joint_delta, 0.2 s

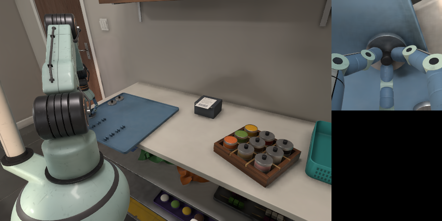R joints -44 51 84 -6 40 24, 406 407 28, 1 1 -100, 91 41 1, 14, tips 0 -15 146, 13 7 146, -12 7 146. Torso joints 307. Base. Camera -316 -475 605, 77 41 -49, 44 -90 -6

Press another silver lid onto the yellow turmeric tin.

R500498501500500500486t500505497i492496496m508495496
